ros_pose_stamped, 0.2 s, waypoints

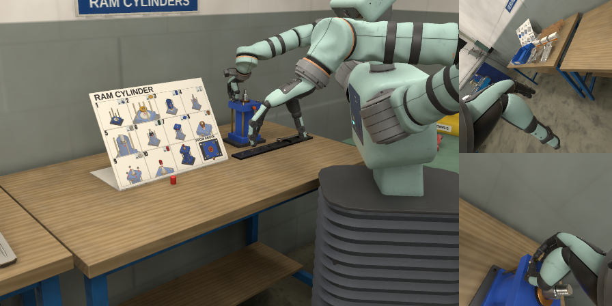R 484 -491 157, 0 1 -100, 42 -91 -1, 4, tips 14 27 91, 15 51 92, 6 36 62. L 328 436 309, 0 0 -100, -94 -35 0, 81, tips 13 10 103, 18 -89 104, 3 -90 105. Base. Camera 346 1295 576, 8 -94 -33, -100 -9 1
right_pose: {position: {x: 0.4842, y: -0.4906, z: 0.1572}, orientation: {x: -0.976, y: -0.216, z: -0.002, w: 0.006}}
right_gripper: {position: 0.0043}
right_thumb: {thumb_x: 0.0143, thumb_y: 0.0269, thumb_z: 0.0906}
right_index: {index_x: 0.0149, index_y: 0.0514, index_z: 0.0923}
right_middle: {middle_x: 0.0056, middle_y: 0.0363, middle_z: 0.0621}
left_pose: {position: {x: 0.3280, y: 0.4358, z: 0.3087}, orientation: {x: -0.821, y: 0.571, z: 0.000, w: 0.002}}
left_gripper: {position: 0.0806}
left_thumb: {thumb_x: 0.0127, thumb_y: 0.0103, thumb_z: 0.1033}
left_index: {index_x: 0.0178, index_y: -0.0890, index_z: 0.1043}
left_middle: {middle_x: 0.0034, middle_y: -0.0895, middle_z: 0.1052}
base: {forward: 0.0000, left: 0.0000, turn_left: 0.000}

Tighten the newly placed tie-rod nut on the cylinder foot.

right_pose: {position: {x: 0.4842, y: -0.4900, z: 0.1574}, orientation: {x: -1.000, y: 0.012, z: -0.001, w: 0.001}}
right_gripper: {position: 0.0000}
right_thumb: {thumb_x: 0.0163, thumb_y: 0.0391, thumb_z: 0.0840}
right_index: {index_x: 0.0179, index_y: 0.0371, index_z: 0.0841}
right_middle: {middle_x: 0.0056, middle_y: 0.0363, middle_z: 0.0591}
left_pose: {position: {x: 0.3282, y: 0.4365, z: 0.3083}, orientation: {x: -0.818, y: 0.575, z: 0.000, w: 0.000}}
base: {forward: 0.0000, left: 0.0000, turn_left: 0.001}
